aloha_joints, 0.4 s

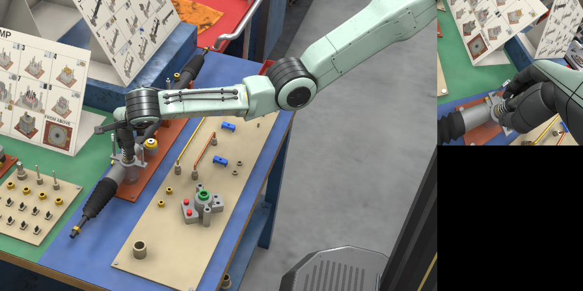R joints -32 48 47 -37 -93 86, 737 260 1022, 1 0 -100, 54 -84 0, 26, tips 20 34 149, 31 79 150, 8 79 149, -13 51 67. Torso joints 786. Camera 276 1249 2034, 16 -72 -68, -96 -26 5
[-0.551, 0.838, 0.827, -0.650, -1.622, 1.502, 0.23, 0.020, 0.034, 0.149, 0.031, 0.079, 0.150, 0.008, 0.079, 0.149, -0.013, 0.051, 0.067, 0.786]

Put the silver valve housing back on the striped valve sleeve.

[-0.552, 0.838, 0.856, -0.651, -1.645, 1.485, 0.49, 0.020, 0.018, 0.149, 0.030, 0.095, 0.150, 0.008, 0.095, 0.149, -0.013, 0.049, 0.077, 0.786]
